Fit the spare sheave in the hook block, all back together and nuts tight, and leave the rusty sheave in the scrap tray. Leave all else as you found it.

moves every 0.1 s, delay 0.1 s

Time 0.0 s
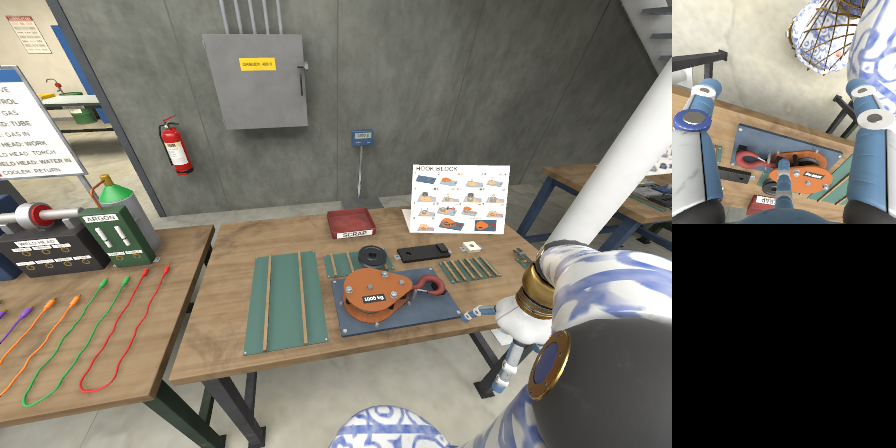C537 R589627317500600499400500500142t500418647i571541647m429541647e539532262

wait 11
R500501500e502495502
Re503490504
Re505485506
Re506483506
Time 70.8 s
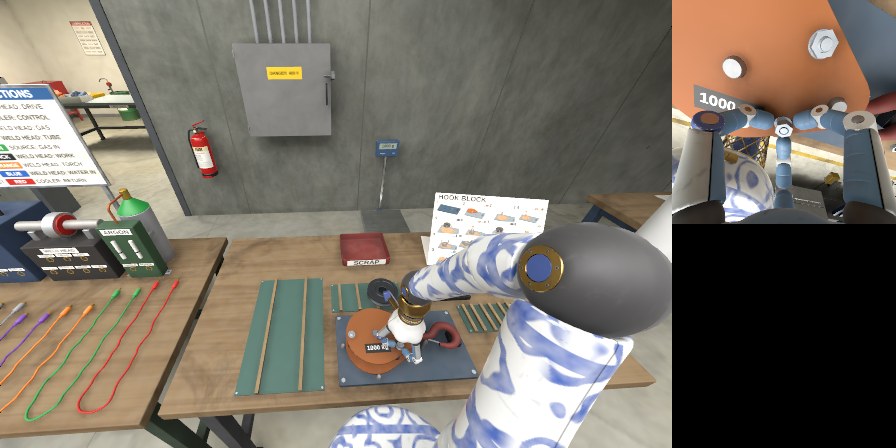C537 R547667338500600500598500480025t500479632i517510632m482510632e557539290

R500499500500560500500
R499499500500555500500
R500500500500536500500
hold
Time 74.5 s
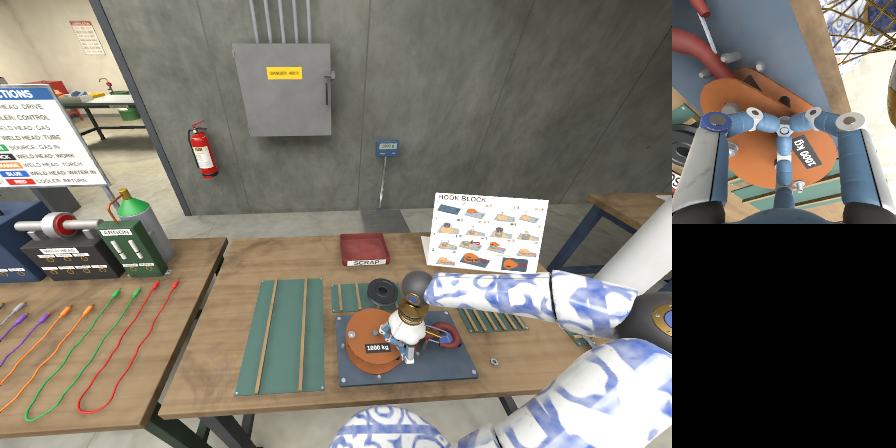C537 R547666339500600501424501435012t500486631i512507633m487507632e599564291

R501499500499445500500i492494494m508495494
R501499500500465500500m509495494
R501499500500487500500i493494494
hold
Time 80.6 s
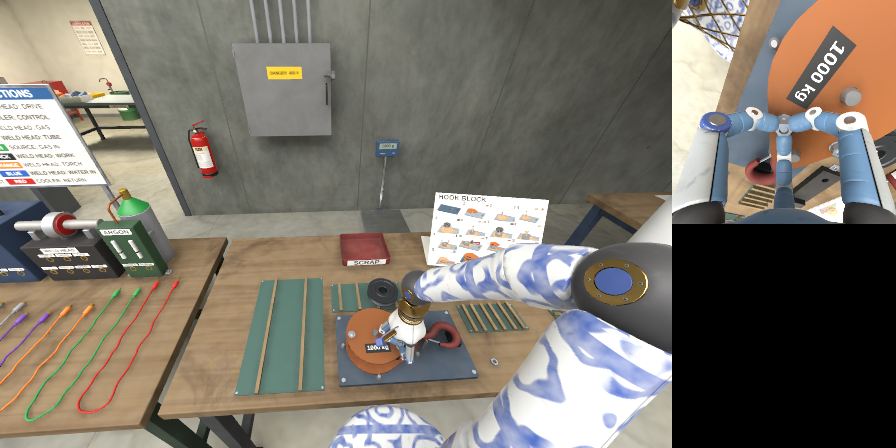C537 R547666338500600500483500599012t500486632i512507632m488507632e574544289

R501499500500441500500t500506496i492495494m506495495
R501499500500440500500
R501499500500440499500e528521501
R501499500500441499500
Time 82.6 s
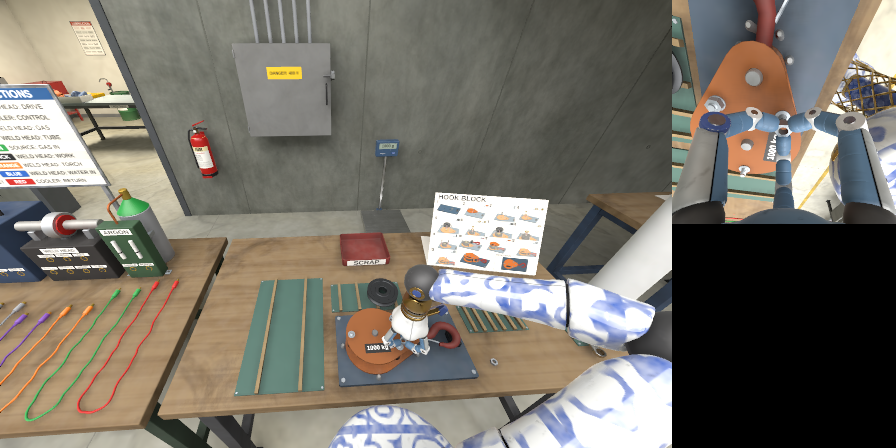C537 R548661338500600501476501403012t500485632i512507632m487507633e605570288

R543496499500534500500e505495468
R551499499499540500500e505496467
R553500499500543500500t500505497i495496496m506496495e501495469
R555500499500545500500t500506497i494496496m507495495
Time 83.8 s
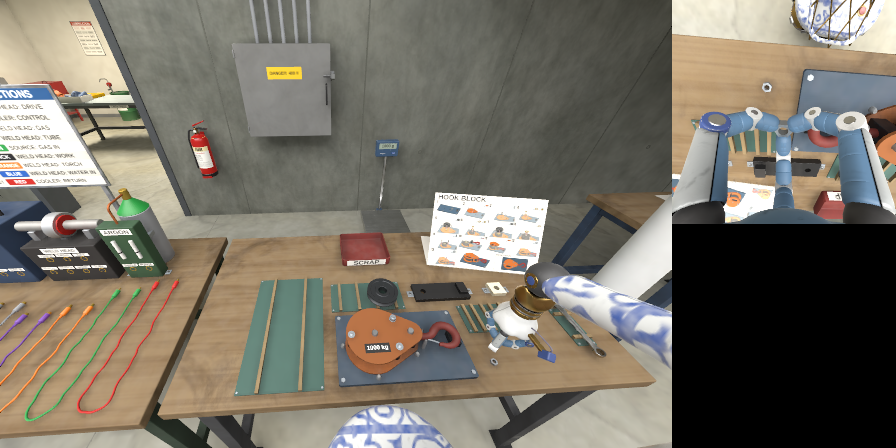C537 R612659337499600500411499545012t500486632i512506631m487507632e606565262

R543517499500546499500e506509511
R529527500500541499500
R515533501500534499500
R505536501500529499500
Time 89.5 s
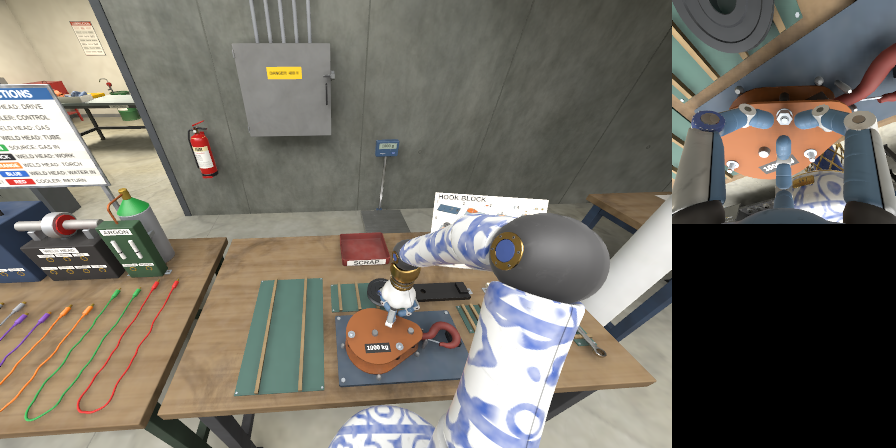C537 R546663359500600500554500416026t500479633i518511633m482510633e556544301

R500510500e496503506
R500505500e498502503
Re499500501
hold
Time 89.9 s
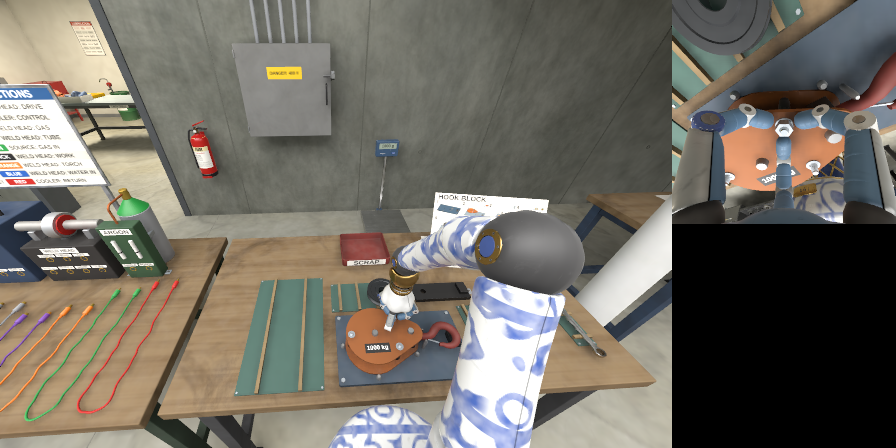C537 R546667359500600500554500416026t500479633i518511633m482510633e555545304

R500500500
Rt500503500i497498500m503499500
Rt500505500i496497500m505498500
R500500500500498500500t500505500i496497500
R500500500500497500500t500504500i495497500m504497500
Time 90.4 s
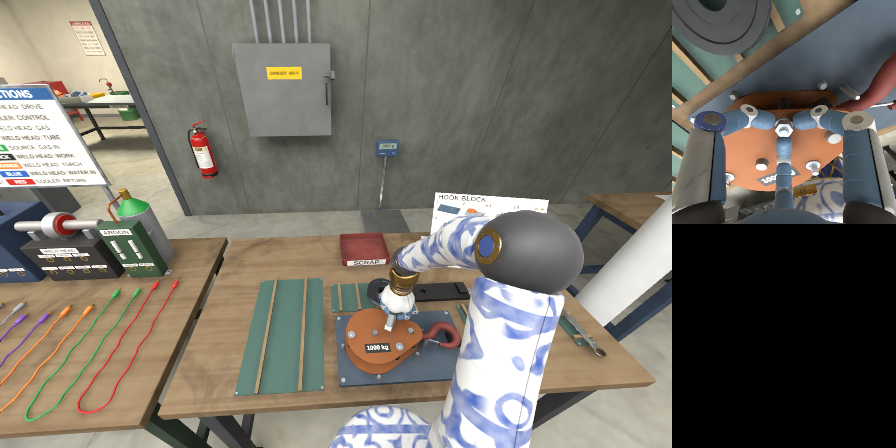C537 R546667359500600500554500416021t500481633i516510633m484509633e555545304

R500499500500495500500t500504500i495497500m504497500
R500499500500491500500t500504500i495497500m500500499
R500500500500487500500t500502498i496498497m504498497
R500501500500479500500t500506494i490494491m511494492
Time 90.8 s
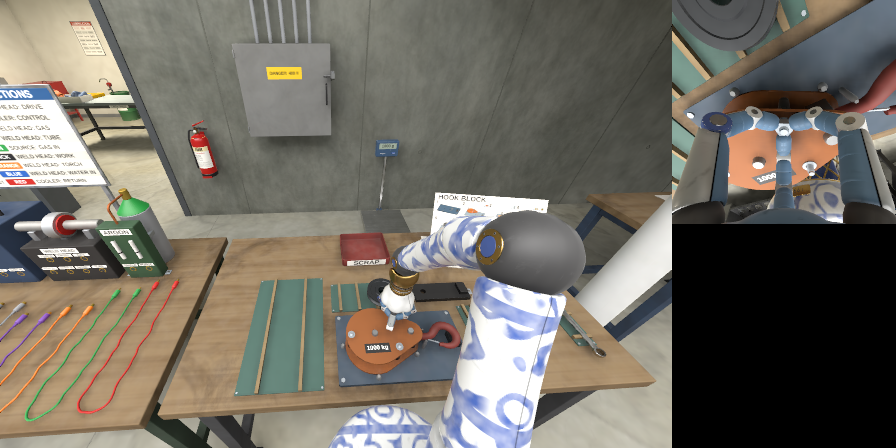C537 R546667360500600500561500421014t500485634i513508634m486508634e555545304

R500500500500469500500t500511491i485490486m517491487
R500500500500457500500t500511493i487490488m516493489
R500499500500448500500t500511493i487489488e517505499
R501499500500443500500t500511492i487487487m518495488
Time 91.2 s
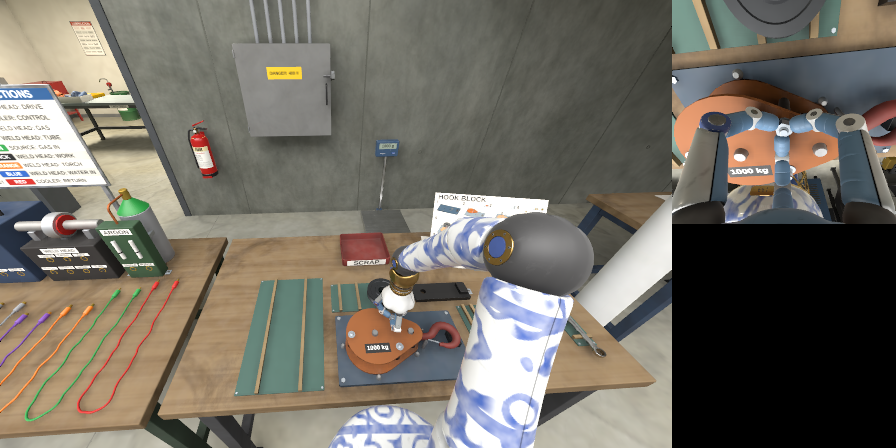C537 R546667360500600500589500455015t500485633i511510633m484505633e558546304

R501500500500442500500i485487486m518494487
R501500500500441499500t500512491m519494487e520507500
R501499500500441500500
R501499500500442500500i485487485
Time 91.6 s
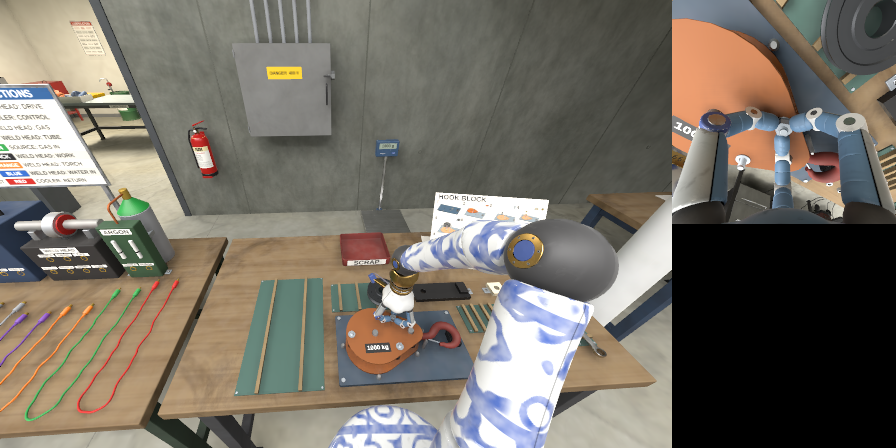C537 R546667359500600500592500538014t500485633i512509633m486506633e566548304

R501500500500443500500e521510500
R501500500500442500500
R501499500500442500500e523513500
R500499500500442500500
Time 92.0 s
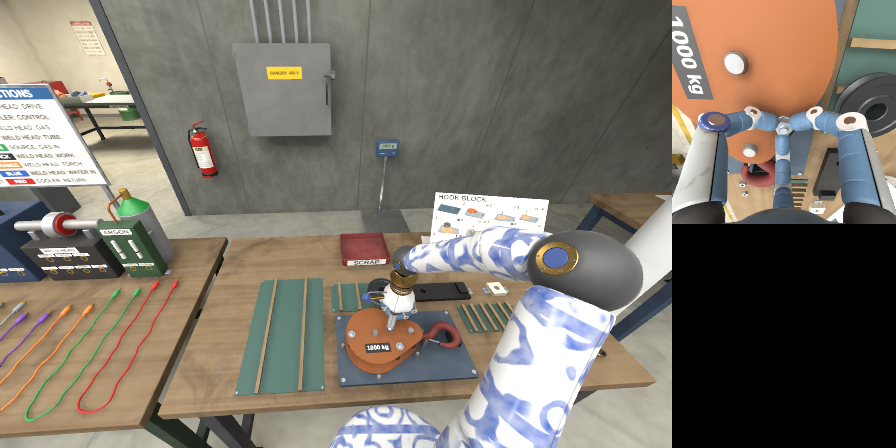C537 R546667359500600500530500595014t500484633i513508634m487506633e575552304

R501500500500442500500e522515501
R501500500500442499500
R501499500500442499500e521517501
R500499499500442500500
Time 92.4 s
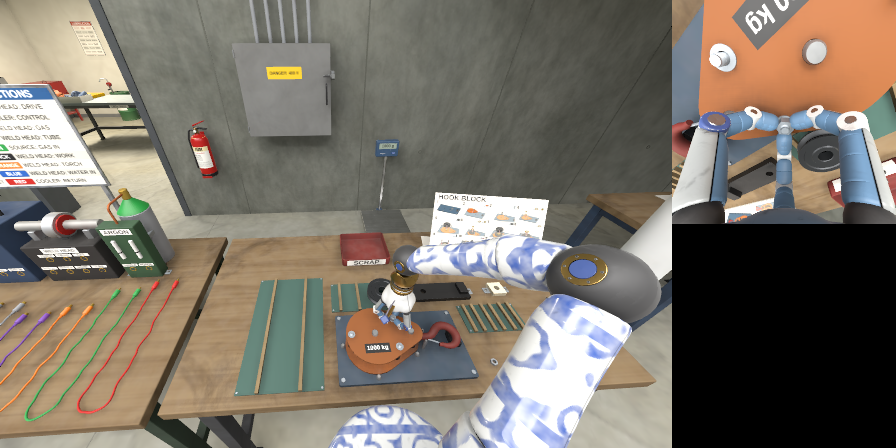C537 R546667360500600500447500585014t500485633i514507634m488507633e584558304

R501499499500441500500
R501499499500442499500e518519501
R501499499500442499500
R501499499500442500500i481488483m515492487
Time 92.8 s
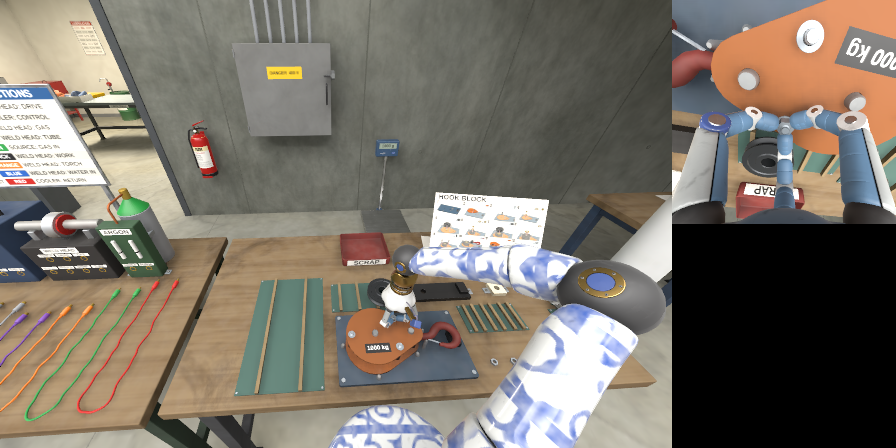C537 R546667360500600500401500514014t500485633i514507634m489508633e593566305

R501499499500441500500e515519501
R502500499500442500500
R502500499500442499500e513518501
R502500499500442499500
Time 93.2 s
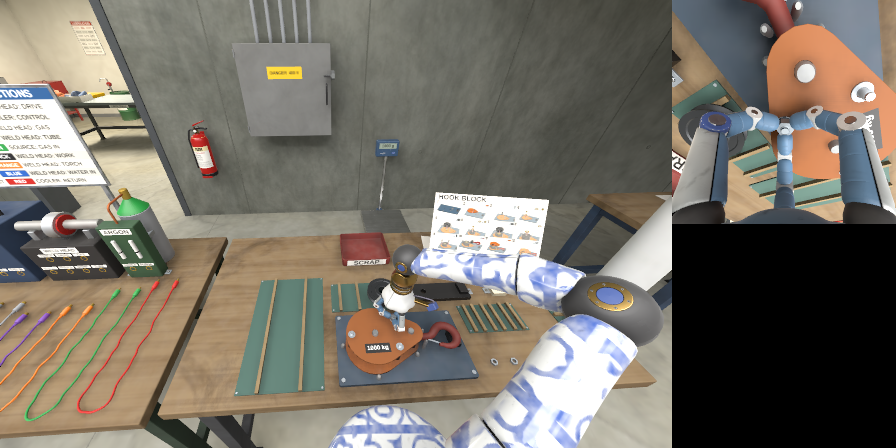C537 R546667360500600500425500433014t500485633i514508634m488508633e599574305

R502499500500446500500
R502499500500466500500t500509494m518491486e506511500
hold
hold
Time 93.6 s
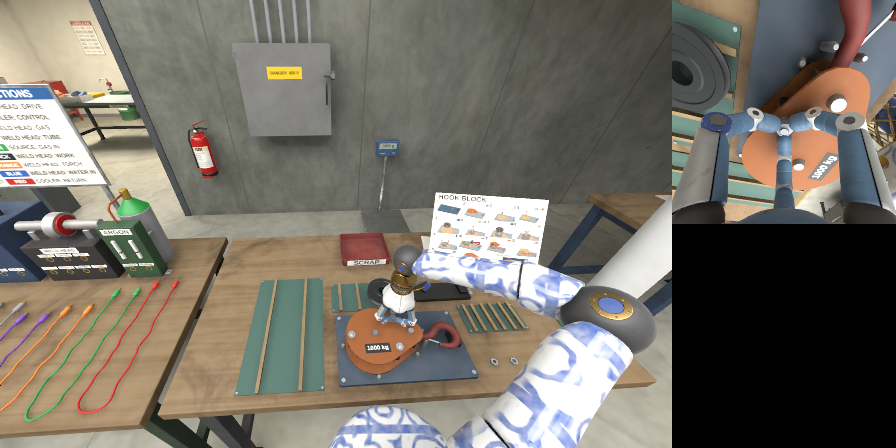C537 R546667360500600500488500401013t500487632i512507633m487508633e602581306

hold
R501500500500500500500
hold
hold
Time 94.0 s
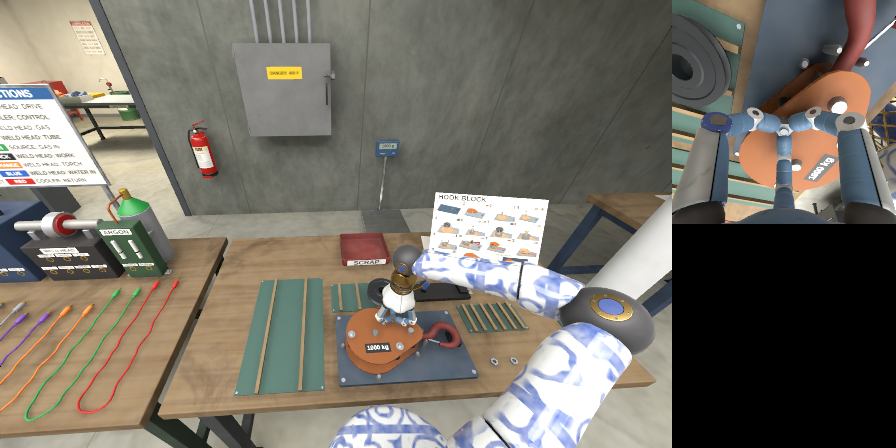C537 R546667360500600500490500400013t500487632i513507633m487508633e603581306

hold
R500500500500500500500
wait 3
R500500500500500500500
hold
hold
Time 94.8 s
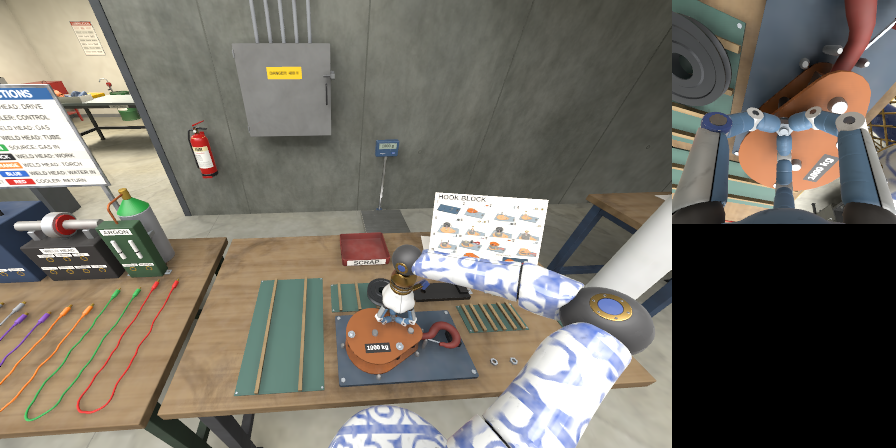C537 R545667360500600500491500400013t500487632i513507633m487508633e602581306

Ri483489484m518492485
Rt500507496i486491488m515493488
R501500500500503500500t500503498i494496496m506497496
R502499500500506500500t500499500i500501500m500500501
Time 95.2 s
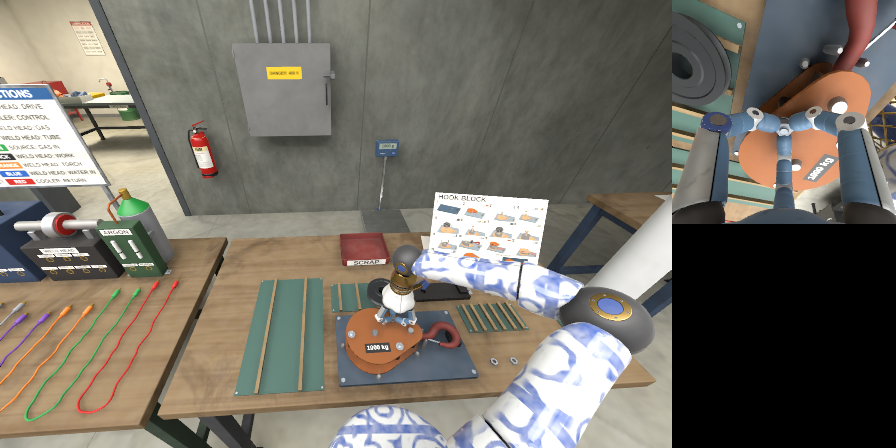C537 R545667360500600500491500400013t500486632i513507633m487508633e602581306

R502499500500513500500t500499500i501501500m499501500
R501500500500521500500t500498500i502501500m498501500
R500500500500536500500t500498500i503501500m498501499e495490499
R500500500500551500500t500495500i505503500m496502500
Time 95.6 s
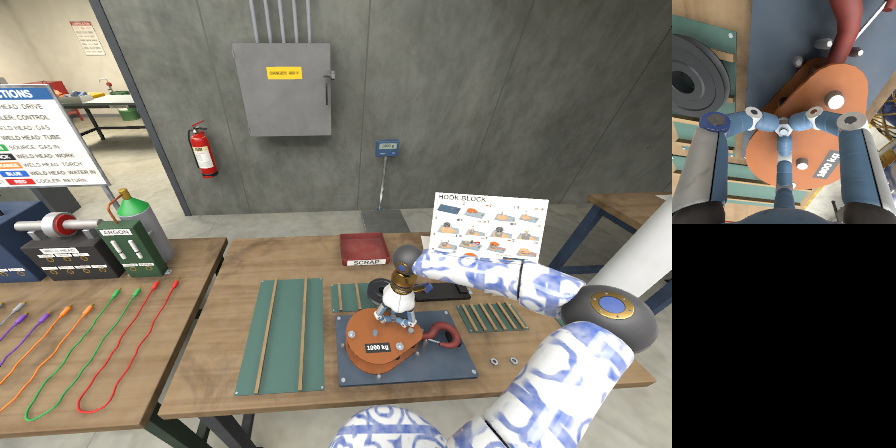C537 R546667360500600500472500404016t500485632i514508633m485509634e601579306

R500500500500559500500m496501499e490483498
R500500500500560500500i502502500
R500500500500561501500m500500499e487481498
R500499500500560501500
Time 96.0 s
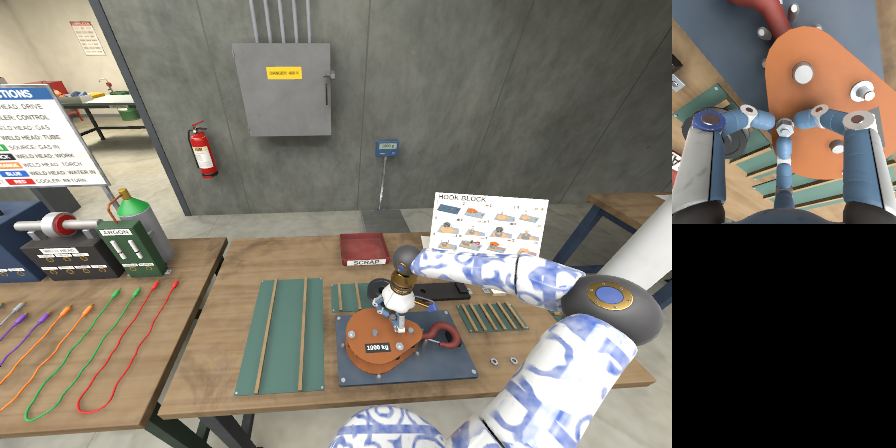C537 R546667360501600500411501454025t500480632i518510633m481511633e597572305

R500499499500559501500e485482498
R499500500500559500500
R500500500500561500500e482483499
R500499500500561501500
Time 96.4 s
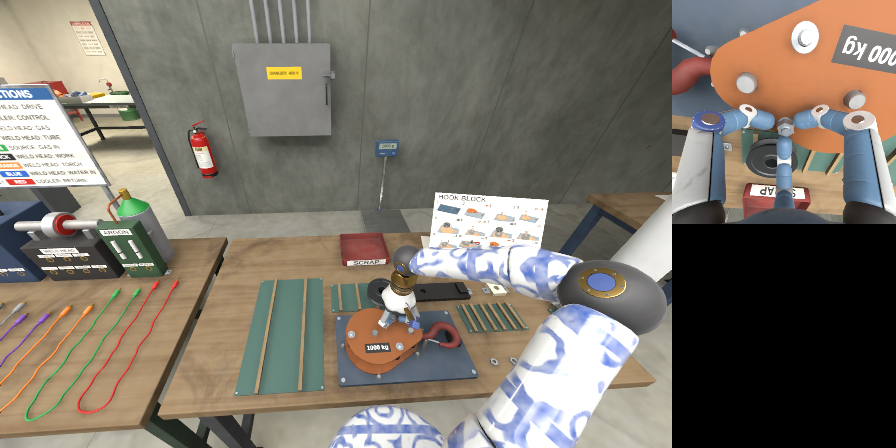C537 R546667359500600500408500540025t500480632i518511633m482511633e590564305

R500500500500560501500
R500500500500560501500e479484500
R499499500500559501500m500499500
R500499499500560500500e479486499
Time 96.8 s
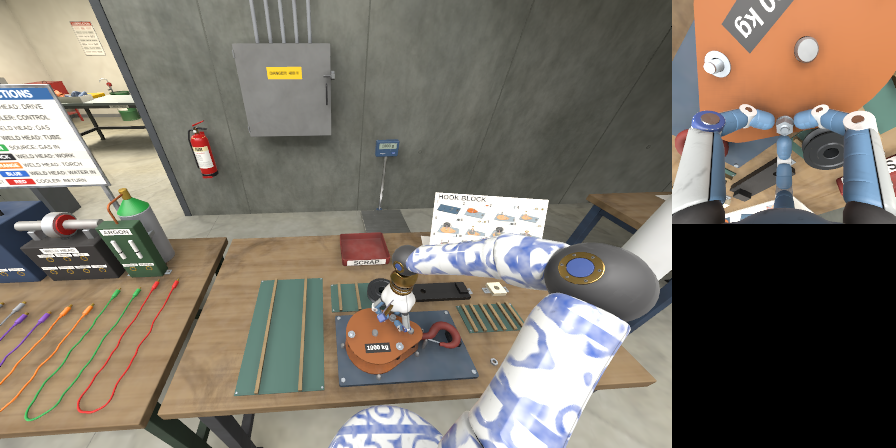C537 R546667360500600500475500597025t500480632i518511633m482511633e581556304

R500500500500560500500
R500500500500560501500
R500499500500559501500
R500499500500560501500e481492500
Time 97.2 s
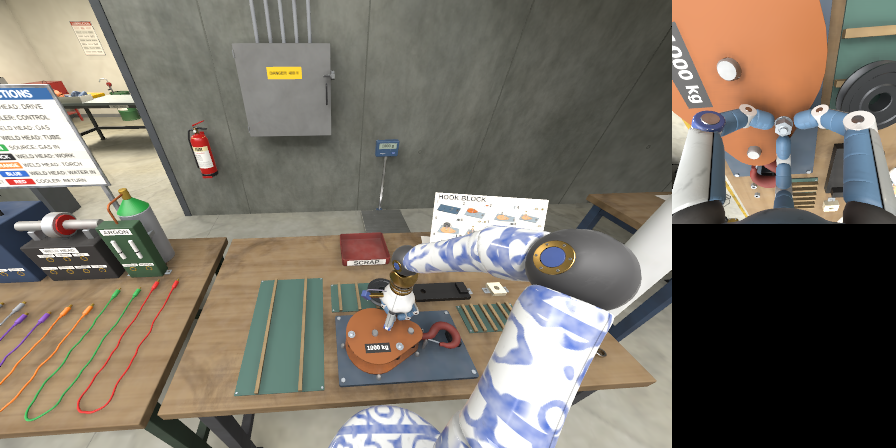C537 R546667359500600500560500580025t500480632i518511633m482510633e572550304

R500500500500560500500
R500500500500560500500
R499500500500559500500e483494500
R500500500500560501500
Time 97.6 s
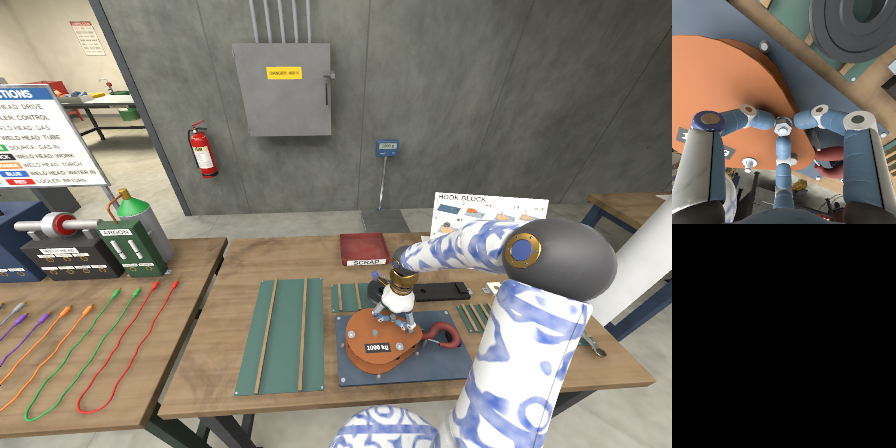C537 R546667359500600500600500503025t500480632i518511633m482510633e563547304

R501500500500559501500
R499499500500557500500
R499499500500538500500
R500500500500515500500
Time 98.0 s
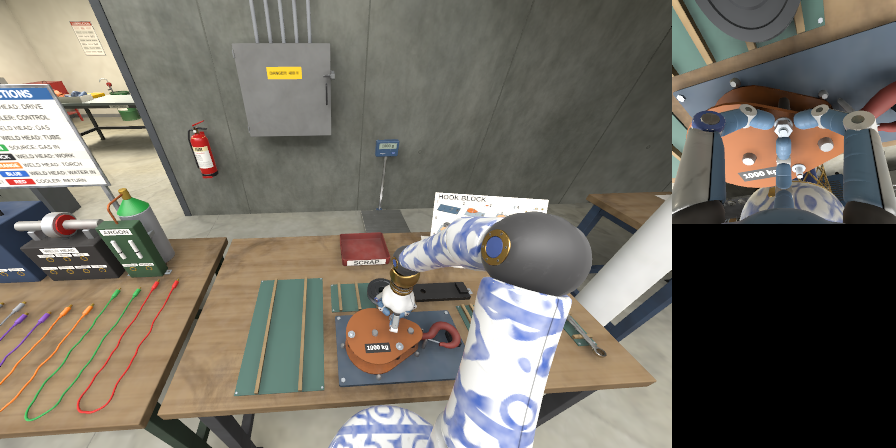C537 R546667359500600500566500425025t500480632i518511633m482510633e555545304

hold
hold
R500499500500498500500t500502500i498498499m502499500
R500499500500497500500t500505500i495497499m505498500
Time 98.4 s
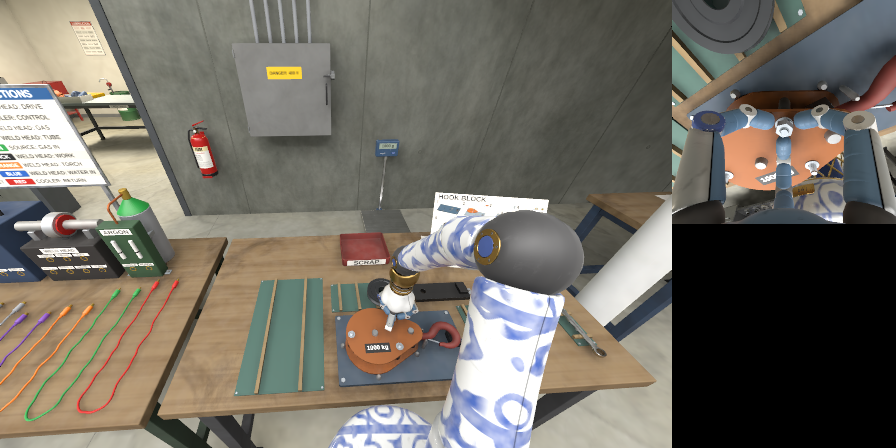C537 R546667360500600500556500417025t500480632i518511633m482510633e554545304

R500500500500496500500
R500500500500493500500t500504500i496497500m505498500
R500500500500486500500t500503500i496498500m500500499e507502500
R500500500500477500500t500499500i499500500m501499499
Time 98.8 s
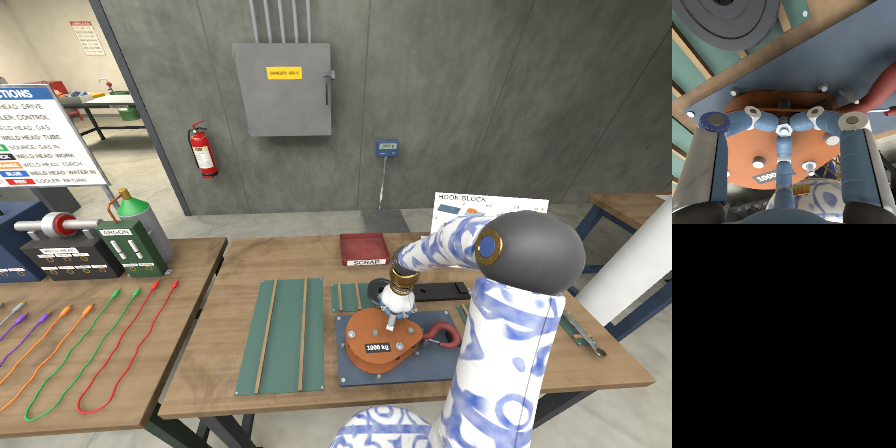C537 R546667360500600500561500421016t500484632i514508633m486508633e555545304

R501500500500462500500t500501499i496498497m505497497
R500500500500449499500t500504497i494496495m508495495e516504500
R500500500500442499500t500506496i492495494m509495494
R500499500500440500500
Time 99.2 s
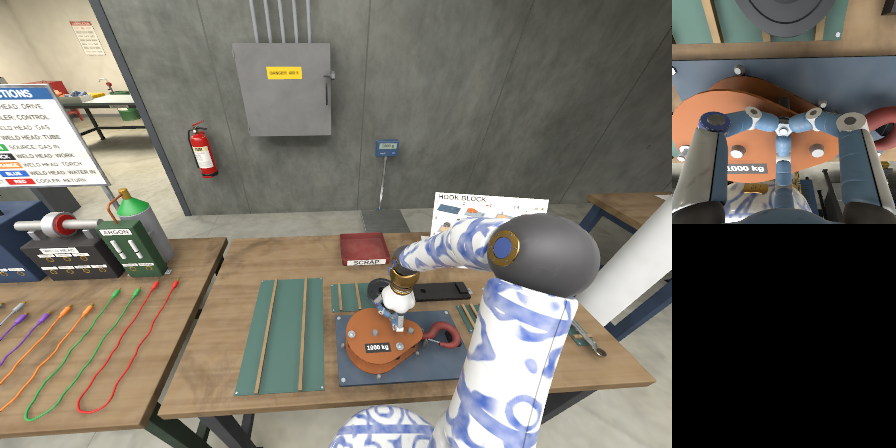C537 R546667359500600500593500463013t500485632i512508632m487507632e560546304

R500499500500440500500
R500499500500441500500t500504497m508497495e521508499
R501499500500441500500i494495495
R501499500500441500500e523510500
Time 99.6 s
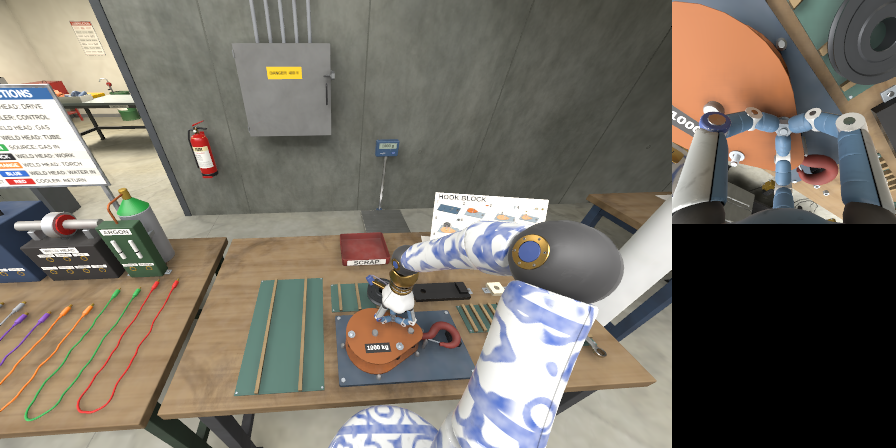C537 R546667359500600500587500549012t500486632i511507632m487506632e568548304

R501499500500440500500
R501499500500440500500e523512500
R501499500500441500500
R501499499500441500500e523515500
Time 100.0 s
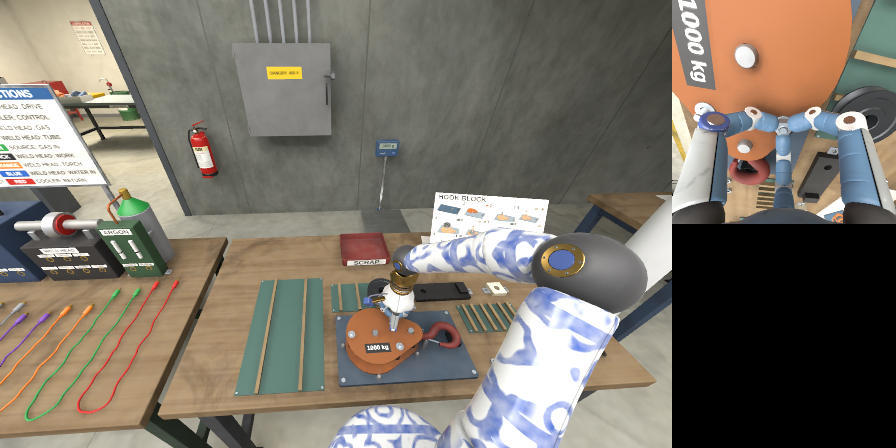C537 R546667360500600500516500599012t500485632i512506632m488506631e577553304

R501499499500441499500
R501499499500441499500e522517500
R501499500500441500500i491496495m506496496
R501499500500440500500i492496494
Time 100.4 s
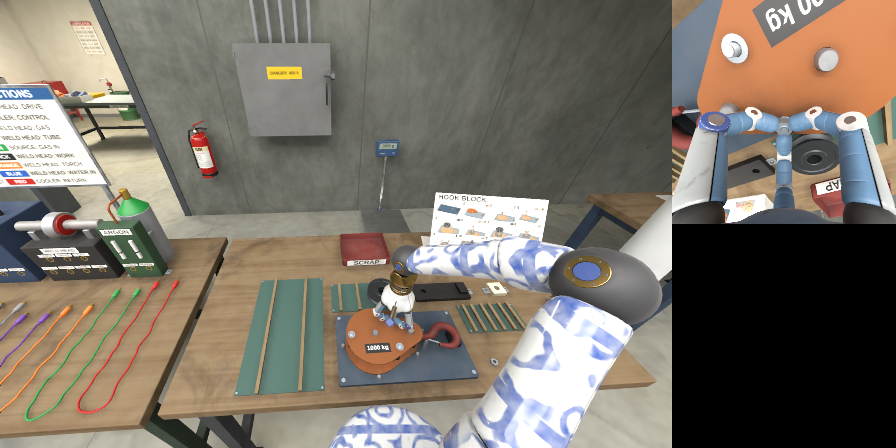C537 R546667359500600500434500575012t500485631i513507632m488507631e586560304

R501499500500440500500e519519501
R501499500500441499500i492495494
R502499500500440499500m507496495e517520501
R501499500500440500500
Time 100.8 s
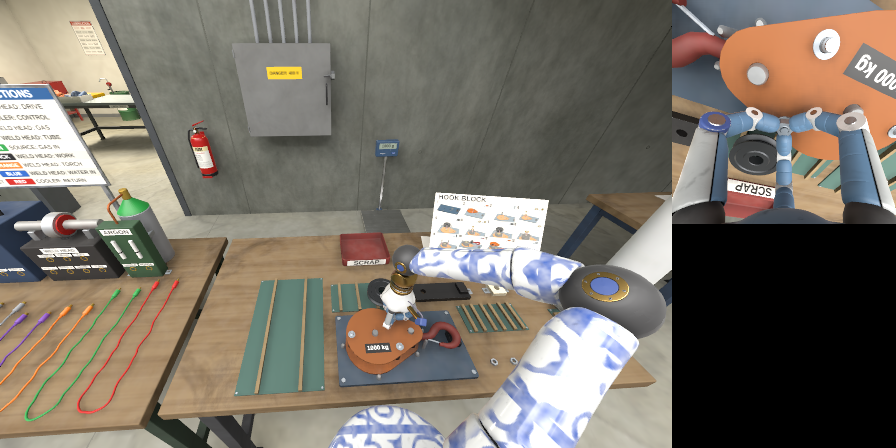C537 R545667359500600500400500496012t500486631i512508632m488507632e594568305

R502499500500440500500
R502499499500441499500t500503498e512519501
R501499499500440499500m508495494
R501499500500444500500
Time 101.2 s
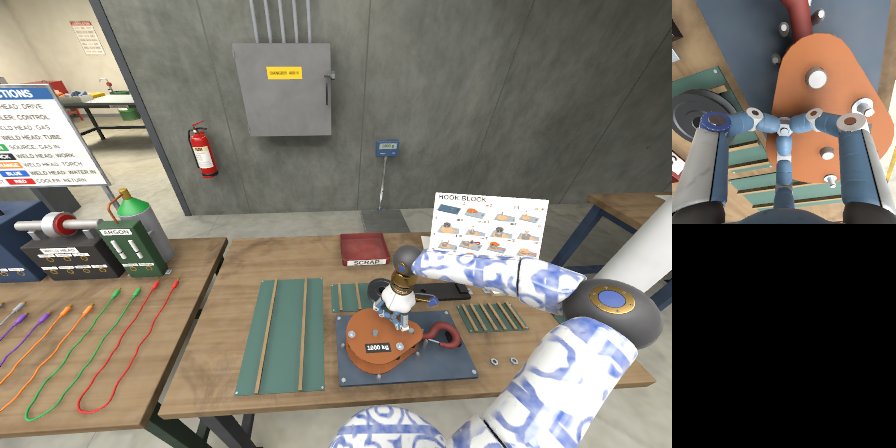C537 R546667359500600500440500420012t500486631i511508632m487507632e600577305

R501499500500464500500
hold
hold
hold
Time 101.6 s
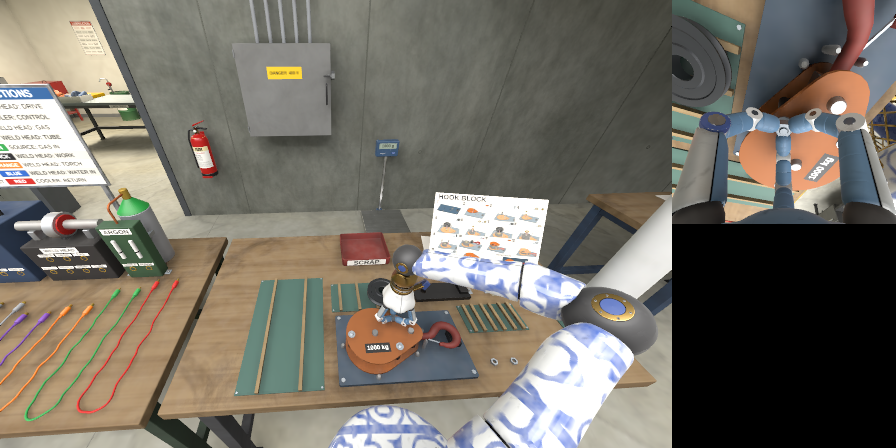C537 R546667360500600501490501401012t500486631i511508632m486507632e603581306

R500500500500500500500
hold
hold
hold
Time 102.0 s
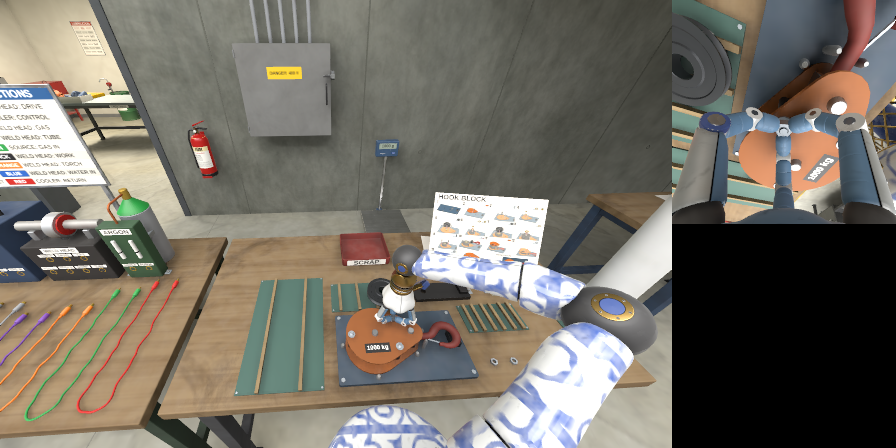C537 R545667360500600501491501400012t500486631i511508632m487507632e602581306

R501499500499503500500t500502499i496497497m506498496
R502499500499506500500t500501500i499499500m501499500
R502499500500513500500t500499500i501500500m499500500
R501499500500523500500t500498500i502501500m499500500
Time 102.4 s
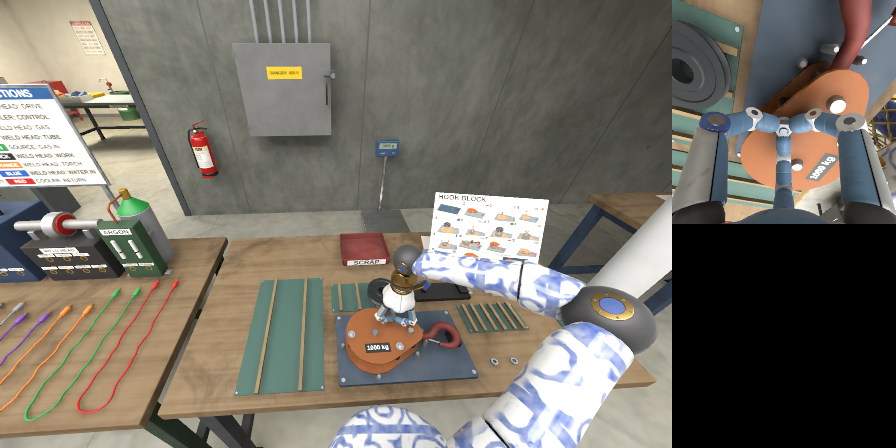C537 R546666360500600500485500401014t500486631i511508632m485508633e602580306

R500500500500539501500t500497500m499500499e494490499
R500501500500553501500t500497500i503502500m499500499
R500500499500559501500t500497500i503502500m498500499e488483499
R499500500499561501500
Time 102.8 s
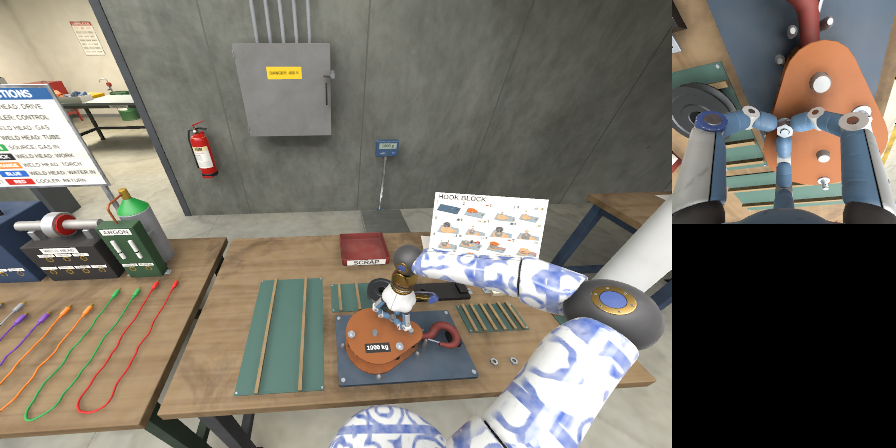C537 R546667360500600501430501429020t500482631i514509632m483509633e599575305

R499500500499561501500m499500499e486481499
R500499500500560500500i502500500m500501500
R500499499500560500500t500499501e484481498
R499500500500560501500
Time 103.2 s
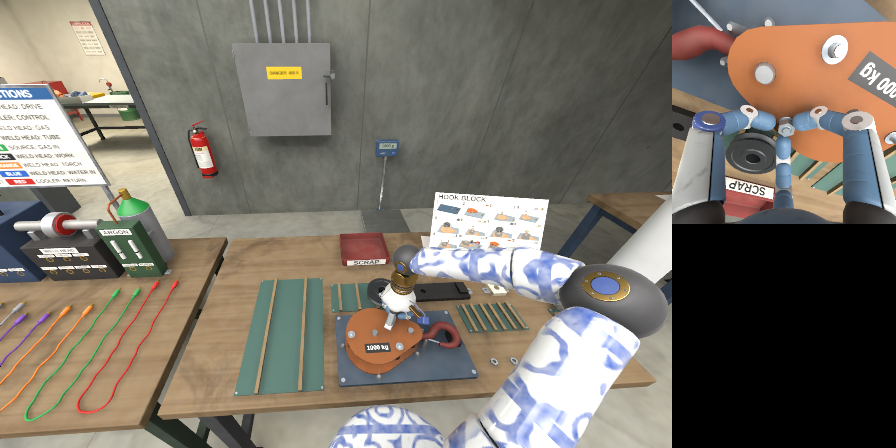C537 R546666359501600500401500511023t500481631i516510632m482510632e593567304

R500500500500560501500t500499501
R500499500500560501500e481483499
R499499500500559501500
R500500500500560501500
